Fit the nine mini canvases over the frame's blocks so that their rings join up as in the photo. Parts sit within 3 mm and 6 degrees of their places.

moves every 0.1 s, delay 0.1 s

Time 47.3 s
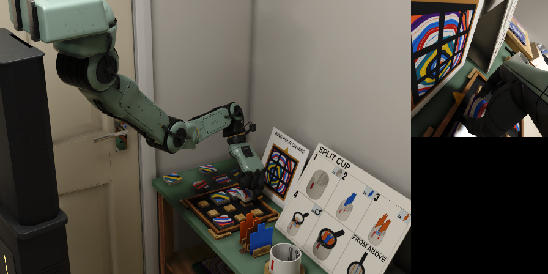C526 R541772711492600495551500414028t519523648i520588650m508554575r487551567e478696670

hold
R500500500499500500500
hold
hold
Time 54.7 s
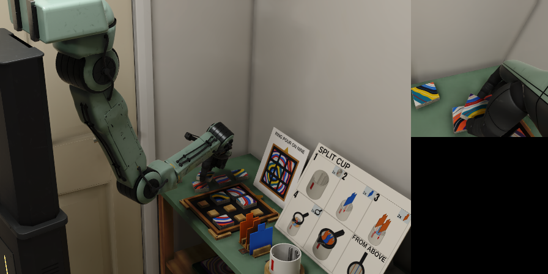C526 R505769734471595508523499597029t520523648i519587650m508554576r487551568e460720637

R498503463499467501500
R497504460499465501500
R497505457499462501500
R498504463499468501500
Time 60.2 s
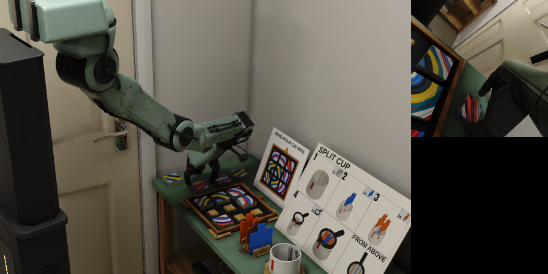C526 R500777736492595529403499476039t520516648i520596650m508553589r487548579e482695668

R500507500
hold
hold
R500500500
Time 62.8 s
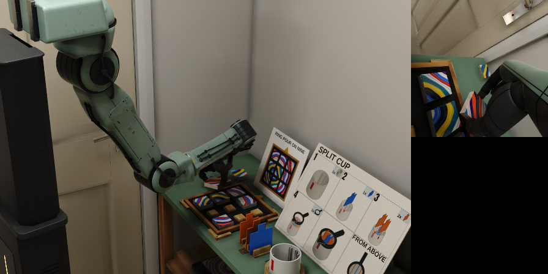C526 R514769724518595524419500559028t519523649i520587650m508554576r487551568e467717639

R522499481500542499500
R522500482500542499500
R522500482500541499500
R522500483500539498500
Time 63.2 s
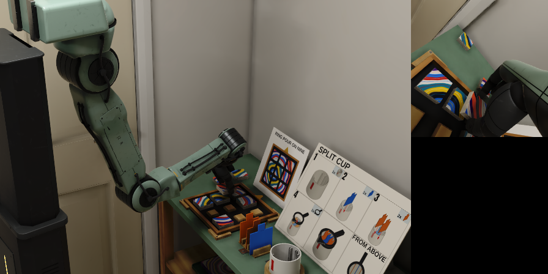C526 R524769715528596508470500596028t519523649i520587650m508554576r487551567e456723628

R521501484500537498500
R520502485500535499500
R519502487500533499500
R519502487500532498500
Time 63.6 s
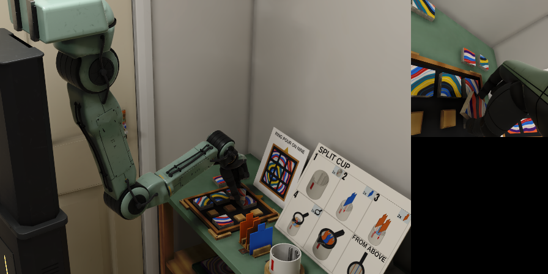C526 R533770707528596492524501597028t519523649i520587650m508554576r487551567e451725624

R519502486500532498500
R519502486500532499500
R520503486499532499500
R520503485499533499500
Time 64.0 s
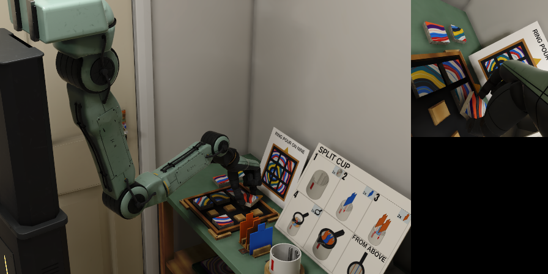C526 R541771700522595480567501574028t519523649i520587650m508554576r487551567e451724627

R517503488499528499500
R512501492499519499500
R507501495499510499500
R503500498499504499500
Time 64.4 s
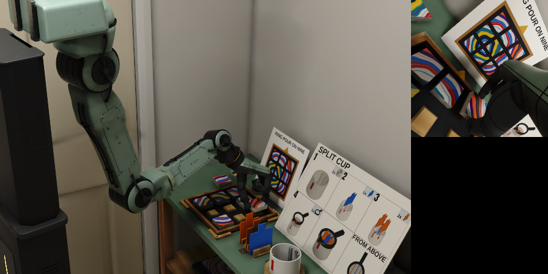C526 R547772696515595473587500550028t519523649i520587650m508554576r487551567e455723631

hold
hold
R499503501
R499507501501500500500
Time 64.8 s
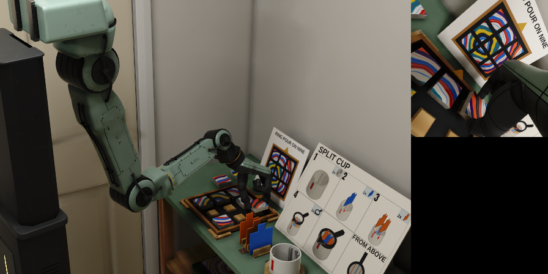C526 R547772696515595473587500549028t519523649i520587650m508554576r487551567e455723631

R500508500
R500508500
R500507500
R500504500
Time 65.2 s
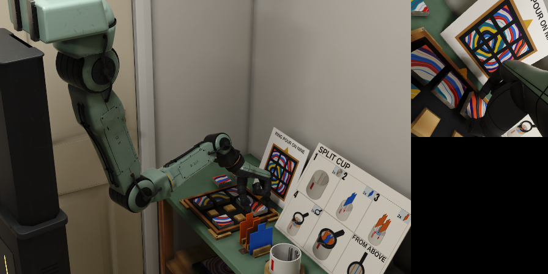C526 R547776696515595473587500549028t519523649i520587650m508554576r487551567e454723631

R500502500
hold
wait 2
Rt501506499i501495499
R500501500t501500500i500499500
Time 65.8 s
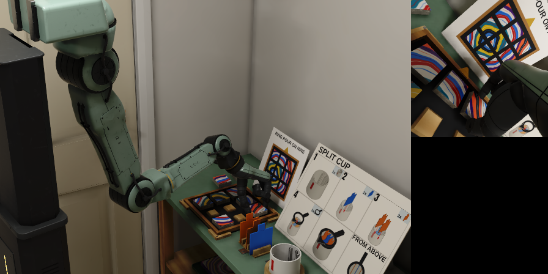C526 R547776696515595474587500549029t519523649i520587650m508554576r487551567e454723631

Rt500499500i500501500
hold
Rt499500500i500502500
Rt500499500i500502500
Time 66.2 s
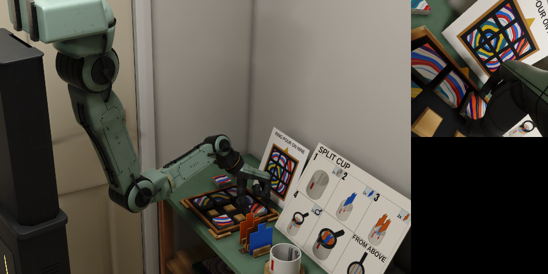C526 R547776696515595474587500549031t520521649i519588650m508554576r487551567e454723630

R500500500t500496500i500507500m500500501r500500501
R500498500t500494499i500510500m500499506r500498506
R501496500t500496500i500511501m500500507
R501495501t500499500i500509500m500500507r500499506
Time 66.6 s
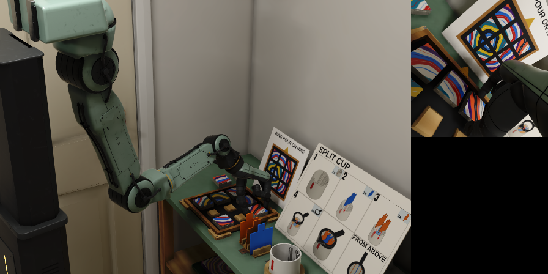C526 R546776696515595474587500549038t519516648i520593650m508553581r487549572e454723630

R501492501500498500500i500508500m499500507r500499506
R501490500500495500500i500507500m499499506r500499506
R499492499501486501500i500498500
R498493499502477501500i500496500m500500502
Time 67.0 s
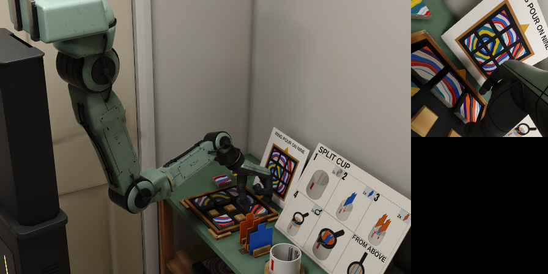C526 R547772696517595476581500558041t519516649i520600650m508552589r487548579e454724629

R499496498502474501500i500496500
R500499498501473502500i500498500
R500500499501473502500
R499499505502472502500
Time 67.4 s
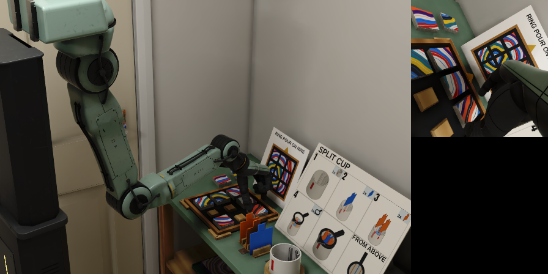C526 R546771696523596486551500586039t519516649i520596650m508553589r487548579e453724624

R497498512501470503500
R497497518501469503500
R494497533501465503500
R492496549500462504500
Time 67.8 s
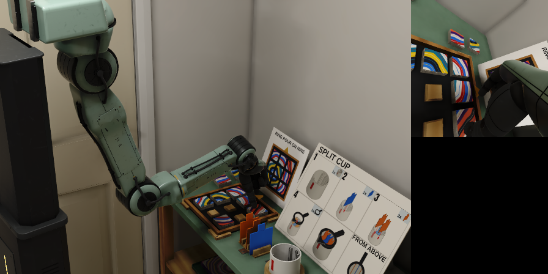C526 R544770706524597499503500600039t519516649i520596650m508553590r487548579e463721629

R491496558500469503500
R490497561500478502500
R488499562500488502500
R488501561
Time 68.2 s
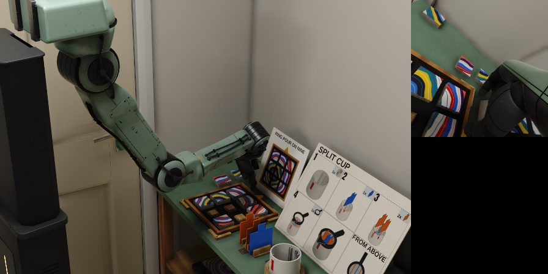C526 R540769733520598506468501595039t519516649i520596650m508553590r487548579e477710646

R488504557
R490505552501500500500
R492504540
R495502525
